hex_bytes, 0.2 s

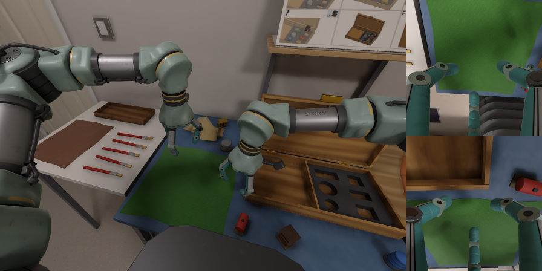R 113 453 309, -6 100 1, -72 -3 -69, 65, tips 0 -47 147, 32 18 147, -32 18 147. L -74 352 378, -1 100 1, 95 1 32, 65, tips 0 48 147, 32 -18 147, -32 -18 147. Base. Head 15 40. Camera 526, 0 65 76, 100 0 0

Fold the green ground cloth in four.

71D8338908258217FDA128008618007E57F18018167F180191A68499980C7FE695A0E80079A8007E981080181680F801800800800800800
